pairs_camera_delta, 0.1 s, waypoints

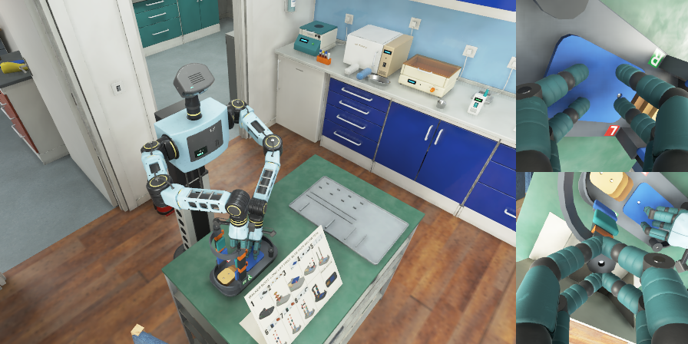R -63 263 1222, 1 74 67, 16 -66 73, 0, tips 19 -3 129, 19 3 130, -19 4 129, -19 -3 129. L -24 357 1474, -10 96 27, -21 25 -95, 23, tips 19 20 132, 19 -20 131, -19 -20 131, -19 20 131. Base. Camera 1314, -1 -74 -67

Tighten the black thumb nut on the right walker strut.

R: position x=+1 y=+2 z=-1 rotation rx=+0.2 ry=+24.1 rz=+21.8 thumb thumb_x=-1 thumb_y=+7 thumb_z=-4 index index_x=+0 index_y=-13 index_z=-7 middle middle_x=+0 middle_y=-11 middle_z=-6 ring ring_x=+0 ring_y=+11 ring_z=-6 | L: position x=+0 y=+5 z=+4 rotation rx=-0.3 ry=+0.0 rz=-0.2 grip=+7 index index_x=+0 index_y=-7 index_z=+2 middle middle_x=+0 middle_y=-10 middle_z=+2 ring ring_x=+0 ring_y=+0 ring_z=+0 | base forward=+0 left=+0 turn_left=+0.1
